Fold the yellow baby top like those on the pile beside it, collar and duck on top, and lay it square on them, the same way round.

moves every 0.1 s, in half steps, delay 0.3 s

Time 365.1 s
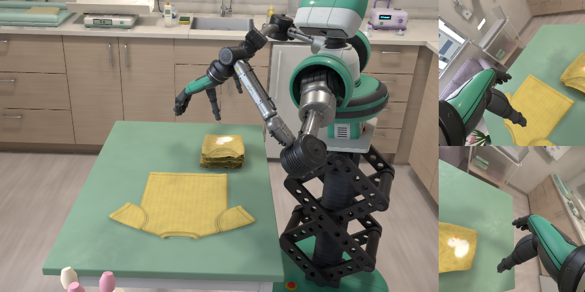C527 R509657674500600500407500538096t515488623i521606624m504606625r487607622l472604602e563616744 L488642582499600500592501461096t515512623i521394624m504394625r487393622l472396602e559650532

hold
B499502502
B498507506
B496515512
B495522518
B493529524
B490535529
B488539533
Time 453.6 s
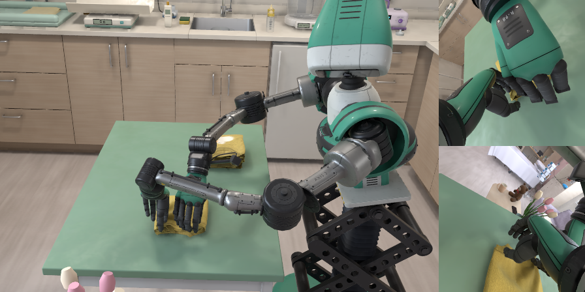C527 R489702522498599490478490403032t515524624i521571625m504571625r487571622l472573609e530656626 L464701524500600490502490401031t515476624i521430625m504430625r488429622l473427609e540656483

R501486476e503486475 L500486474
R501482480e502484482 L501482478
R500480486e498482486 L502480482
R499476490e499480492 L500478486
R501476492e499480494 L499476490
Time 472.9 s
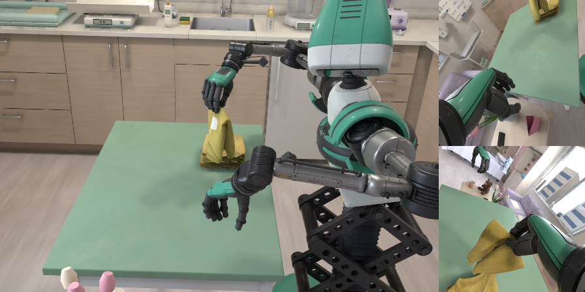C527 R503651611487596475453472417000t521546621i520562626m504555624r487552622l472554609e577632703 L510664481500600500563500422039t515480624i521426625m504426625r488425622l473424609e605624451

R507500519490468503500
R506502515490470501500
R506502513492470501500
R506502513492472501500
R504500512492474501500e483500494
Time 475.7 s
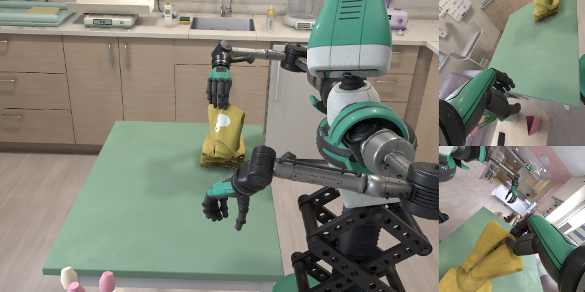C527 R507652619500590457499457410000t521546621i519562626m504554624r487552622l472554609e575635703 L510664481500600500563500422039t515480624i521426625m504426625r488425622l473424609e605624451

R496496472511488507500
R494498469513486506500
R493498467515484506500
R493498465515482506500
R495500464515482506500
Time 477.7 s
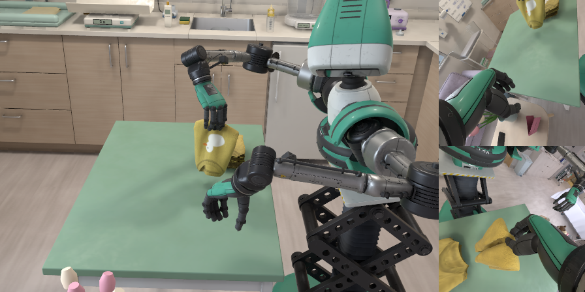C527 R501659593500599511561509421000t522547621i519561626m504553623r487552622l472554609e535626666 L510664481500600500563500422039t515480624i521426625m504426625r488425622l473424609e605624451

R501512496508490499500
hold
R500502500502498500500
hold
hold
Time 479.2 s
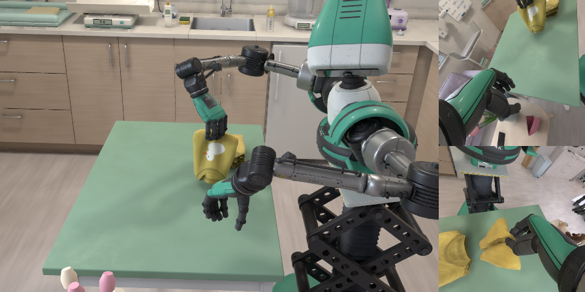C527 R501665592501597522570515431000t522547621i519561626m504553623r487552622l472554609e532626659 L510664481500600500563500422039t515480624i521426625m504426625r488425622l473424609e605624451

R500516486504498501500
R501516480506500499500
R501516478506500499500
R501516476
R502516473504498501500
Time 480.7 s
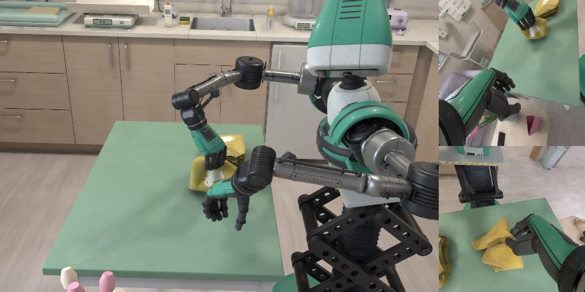C527 R500680572501593536572524435000t522547621i519561626m504553623r487552622l472554609e526631635 L510664481500600500563500422039t515480624i521426625m504426625r488425622l473424609e605624451

R502532467504498499500
R502532469504498501500
R500534472504500501500
R500534474504500499500
R501534478504498499500
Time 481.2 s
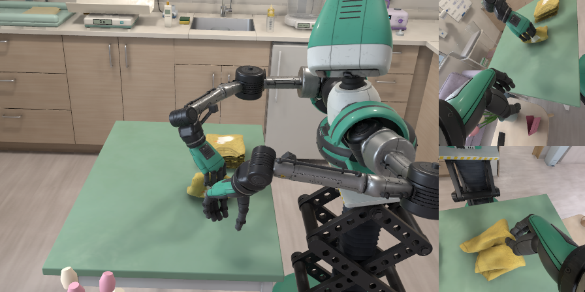C527 R500688562501591541573527437000t522547621i519561626m504553623r487552622l472554609e527635622 L510665480500600500563500422039t515480624i521426625m504426625r488425622l473424609e605624451

R501534480504498501500
R502534482504500501500
R502532484504500499500
R502530488
R501524490502498502500
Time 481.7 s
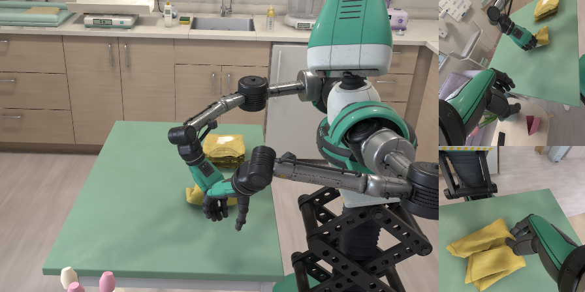C527 R500698556501589545573530439000t522547621i519561626m504553623r487552622l472554609e530640611 L510664480500600500563500422039t515480624i521426625m504426625r488425622l473424609e605624451

R499514494
hold
R500500500500500500500
hold
hold
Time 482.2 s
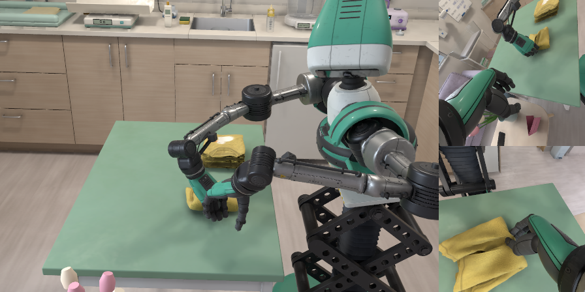C527 R500704553501588547574531440000t522547621i519561626m504553623r487552622l472554609e532643605 L510664480500600500563500422039t515480624i521426625m504426625r488425622l473424609e605624451

hold
hold
R500498502
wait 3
R502498498498500500500t497517491i501481493m500497499l500501500
R501496496494500499500t495506497i501488496m500501500r500503500l500504500
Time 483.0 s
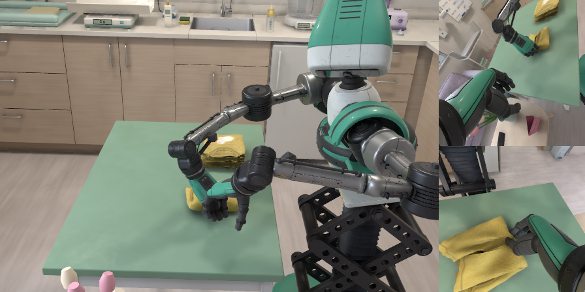C527 R500704554501588547574531440000t522547621i519561626m504553623r487552622l472554609e532643605 L510664481500600500563500422039t515480624i521426625m504426625r488425622l473424609e605624451

R501496496492500499500t493490502i501498499m500507502r501508500l500509500
R503498495492500501500t492488503m500506502l500506500
R503498495492500501500t494482503i500505500m500510501r500508500l500507500
R501496496492500499500t497490501i500503500m500504500r500503500l501503500
R501498496492500499500t499492500i500507500m500507500r500507500l501508500
R503498495492500499500t500499500i500502500m500501500r500503500l500503500
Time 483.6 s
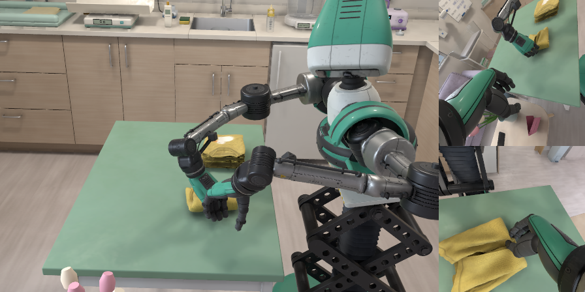C527 R501703552500591542574528438008t516536624i521559625m504559625r488560622l472561609e531643609 L510664481500600500563500422039t515480624i521426625m504426625r488425622l473424609e605624451

R501498496492502499500t501495500i500507500m500506500r500508500l500507500
R501496494492502501500r500505500
R501496494492506503500
R501494496492510503500
R503490494490516503500
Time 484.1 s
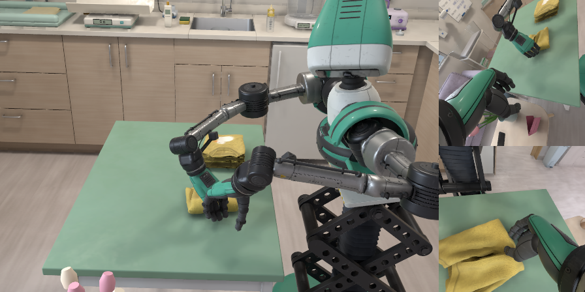C527 R501703551501594535573523436027t515526624i521568625m504568625r488569622l472570610e530643613 L510664481500600500563500422039t515480624i521426625m504426625r488425622l473424609e605624451

R503488494489520506500
R503486494487522506500
R503482495485524506500
R506478497485526506500
R506476497485528506500
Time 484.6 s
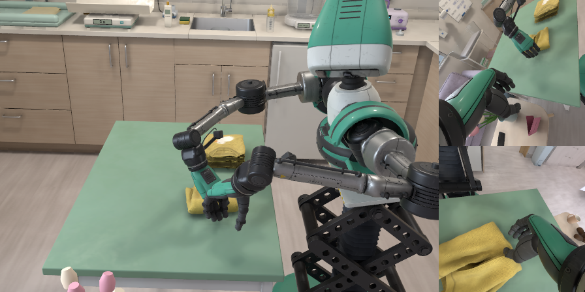C527 R502701549501596528565520427032t515523624i521571625m504570625r488571622l473572610e528643620 L510664480500600500563500422039t515480624i521426625m504426625r488425622l473424609e605624451

R508472499484528504500
R508468501482526502500
R509466505482526502500e499488555
R509468505484526500500
R509468507486524500500
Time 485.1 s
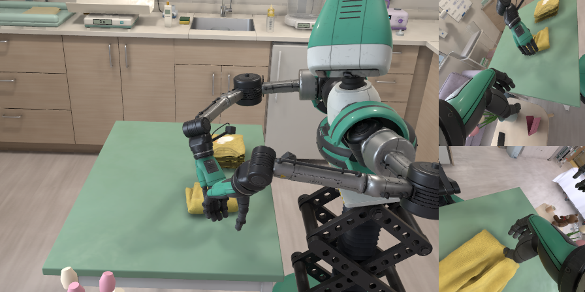C527 R503696547500599514544513411032t515523624i521571625m504570625r488571622l473572610e527642635 L510664481500600500563500422039t515480624i521426625m504426625r488425622l473424609e605624451

R509468507488520500500
R507472507490518499500
R507478505492514499500
R505486503496508501500
hold
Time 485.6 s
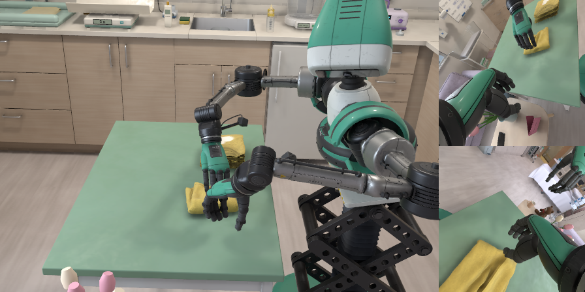C527 R506686548500600499521499402032t515523624i521571625m504570625r488571622l473572610e528639650 L510664481500600500563500422039t515480624i521426625m504426625r488425622l473424609e605624451

hold
hold
hold
R499500506504510499500t500498500i500502500m500502500r500502500l500503500
R498500514506522499500
R499498520504526499500e505476524
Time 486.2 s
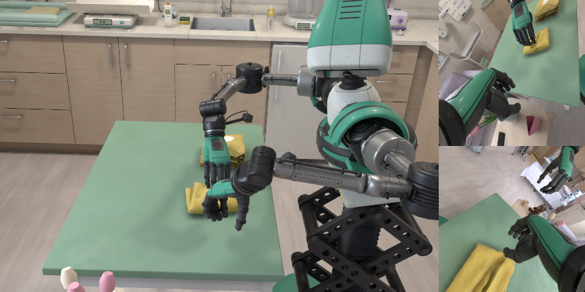C527 R506684548500600496516497401032t515523624i521571625m504570625r488571622l473572610e529639652 L510664480500600500563500422039t515480624i521426625m504426625r488425622l473424609e605624451

R497498523502528500500
R497500525500528500500
R495502525500528500500
R496500527500528500500
R496502529500530500500
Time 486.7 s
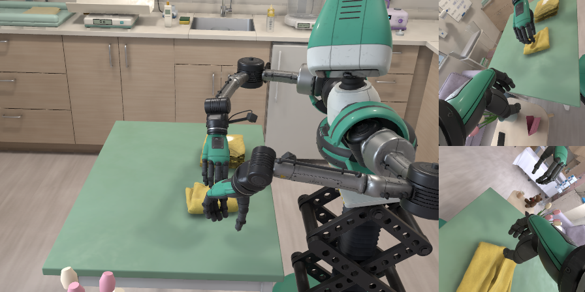C527 R506684553500600500495500400036t515522624i521572625m504572625r488573622l473575610e530634658 L510664481500600500563500422039t515480624i521426625m504426625r488425622l473424609e605624451

R496502529500530500500
R496502529500530500500e514482526
R494506529500532500500e513482524
R494506527500532500500
R494508529502532500500
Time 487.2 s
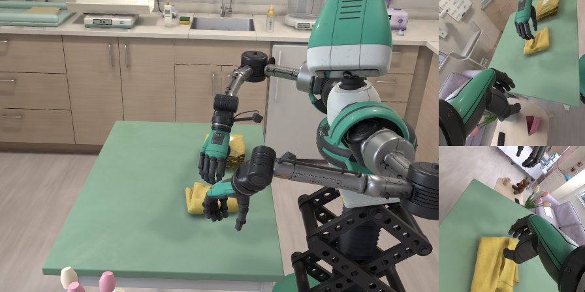C527 R505685560500600499469499405036t515522624i521572625m504572625r488573622l473575610e534631666 L510664481500600500563500422039t515480624i521426625m504426625r488425622l473424609e605624451

R494508529502534500500
R496510527500534500500
R495510525500532500500
R495510523500532500500
R493512523500534498500e503498504
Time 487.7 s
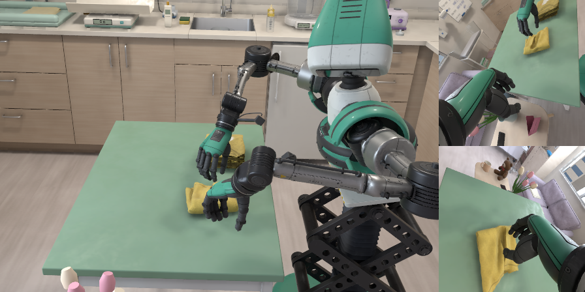C527 R503687568500600500441500419036t515522624i521572625m504572625r488573622l473575610e537629671 L510665481500600500563500422039t515480624i521426625m504426625r488425622l473424609e605624451

R495516521502534498500
R495516521502532500500
R496516517500532502500
R496518517500534500500
R496520515502532500500
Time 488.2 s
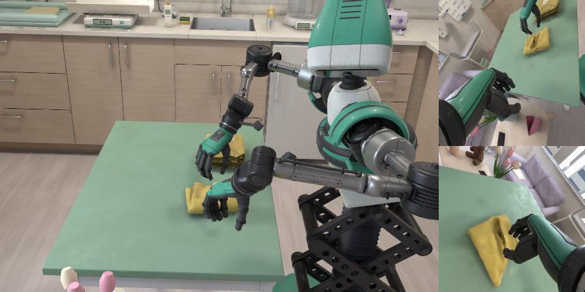C527 R502690574501600499421500439036t515522624i521572625m504572625r488573622l473575610e538630673 L510665481500600500563500422039t515480624i521426625m504426625r488425622l473424609e605624451

R496520513502532500500
R497522510500532500500
R499522508500532500500e489506481
R499520506500530500500
R499520504502528500500
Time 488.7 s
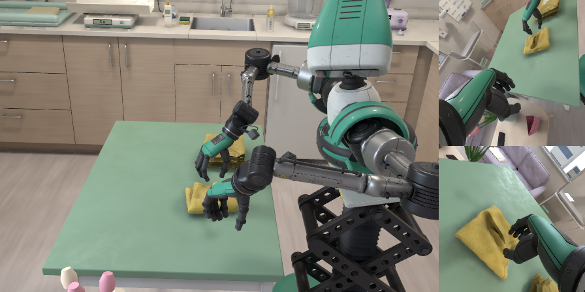C527 R501695578500600500406500465036t515522624i521572625m504572625r488573622l473575610e537633671 L510664481500600500563500422039t515480624i521426625m504426625r488425622l473424609e605624451

R499522506502520500500
R499520504
R501518504500502500500
R500518502
R500516500
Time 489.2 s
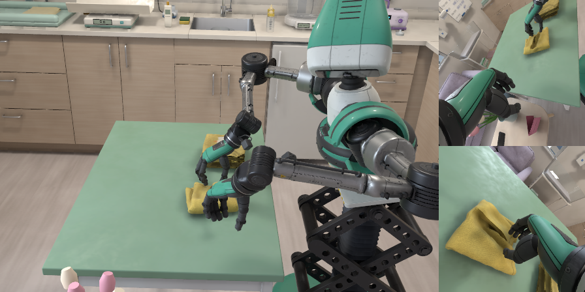C527 R500701580500600500400500491036t515522624i521573625m504572625r488573622l473575610e534636667 L510664480500600500563500422039t515480624i521426625m504426625r488425622l473424609e605624451

R500514500
R500508500
hold
hold
Rt500498500i500501500m500501500r500502500l500501500
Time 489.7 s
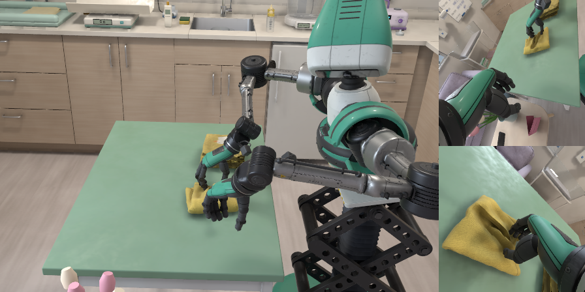C527 R500705580500600500400500491036t515522624i521572625m504572625r488573622l473575610e534638666 L510664481500600500563500422039t515480624i521426625m504426625r488425622l473424609e605624451

Rt500497500i500502500m500503500r500503500l500502500
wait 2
Rt500499500i500501500r500501500l500501500
R498500500t500497500i500503500m500502500r500502500l500503500
Rr500502500
hold
Rm500501500r500501500
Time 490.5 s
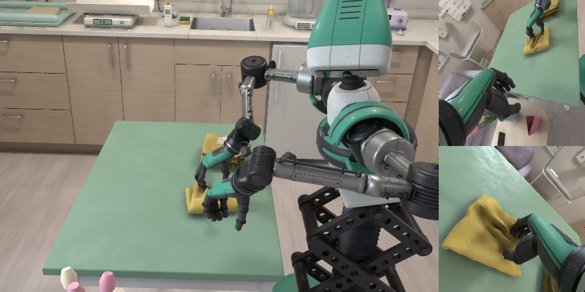C527 R500706580500600500400500491041t515519624i521575625m504575625r488576622l472577610e534638666 L510664481500600500563500422039t515480624i521426625m504426625r488425622l473424609e605624451

Rt500497500i500503500m500503500r500503500l500503500
R500500500
Ri500502500
hold
Rt500497500i500503500m500502500r500503500l500502500
R498500500
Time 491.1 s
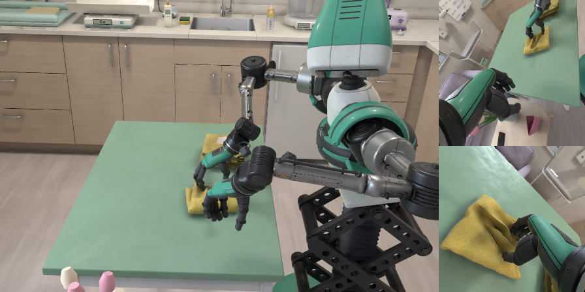C527 R500706580500600500400500491050t515514624i521580625m504580625r488580622l472582610e534638666 L510664481500600500563500422039t515480624i521426625m504426625r488425622l473424609e605624451

Ri500502500m500502500r500502500
hold
Rt500497500i500503500m500503500r500503500l500503500
hold
Ri500502500r500502500
hold
R498500500t500497500i500503500m500503500r500502500l500502499
hold
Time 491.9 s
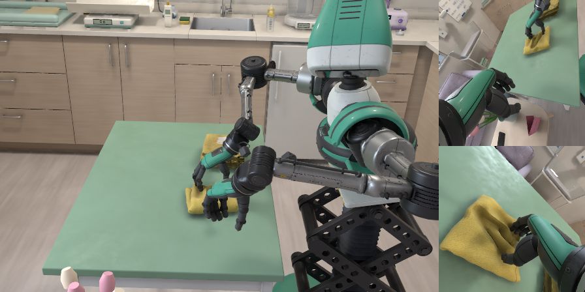C527 R500706580500600500400500491060t515509624i521584625m504584625r487585622l472587610e534638666 L510664481500600500563500422039t515480624i521426625m504426625r488425622l473424609e605624451

Ri500502500r500502500
hold
Rt500497500i500503500m500503500r500503500l501500500
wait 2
Ri499500500l500500501
R498500500t500497500i500503500m500503500r500503500l500502500
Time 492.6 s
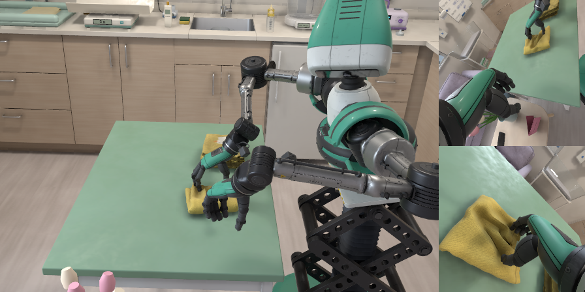C527 R499706580500600500400500491067t515506624i521588625m504588625r487589622l473589609e534638666 L510664481500600500563500422039t515480624i521426625m504426625r488425622l473424609e605624451

hold
Ri500502500l500504499
Rm501500500
R500500498t500497500i500503500m500502500r500503500l500504498
hold
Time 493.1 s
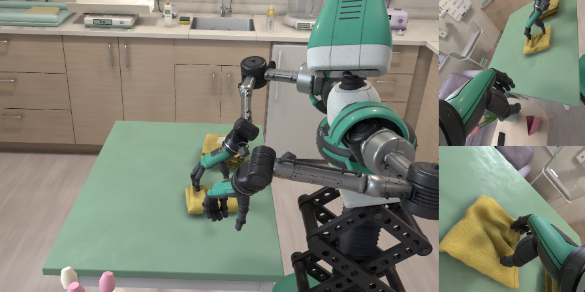C527 R499706580500600500400500491074t515502624i521592625m504592625r487592622l473592608e534638666 L510664481500600500563500422039t515480624i521426625m504426625r488425622l473424609e605624451

Ri500502500m500502500r500502500
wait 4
R498498500
R494498499
R492500499
R494500497t500497500i500502500m500502500r500502500l499505498
R492498497t500496500i500504500m500504500r500503500l499506498
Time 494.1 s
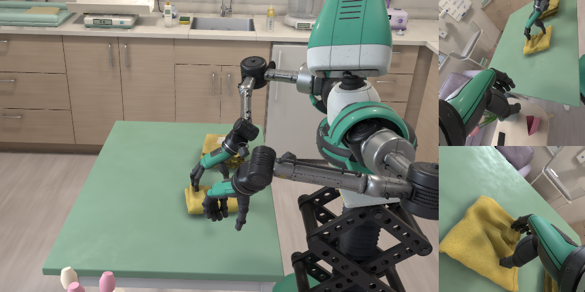C527 R498706580500600500400500491079t515500624i521594625m504594625r487595622l473592608e534638666 L510664481500600500563500422039t515480624i521426625m504426625r488425622l473424609e605624451

R492498497r500503500
R492500497
R492500497e497492494
R492498499l500501500
R492498499
